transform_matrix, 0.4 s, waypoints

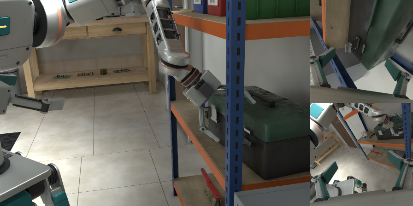R 509 -48 349, -15 95 -26, 96 8 -27, 144. L 794 427 166, 60 33 -73, 46 60 66, 144. Camera 1193 -513 551, -57 76 -30, 81 58 -5
right matrix: 0.239 0.959 -0.155 0.509 0.287 0.082 0.954 -0.048 0.928 -0.272 -0.255 0.349; gripper: 0.144
left matrix: -0.650 0.462 0.604 0.794 0.731 0.597 0.330 0.427 -0.208 0.656 -0.725 0.166; gripper: 0.144

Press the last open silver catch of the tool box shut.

right matrix: 0.240 0.958 -0.155 0.509 0.287 0.083 0.954 -0.047 0.927 -0.274 -0.255 0.349
left matrix: -0.649 0.462 0.605 0.812 0.732 0.596 0.329 0.439 -0.209 0.656 -0.725 0.151
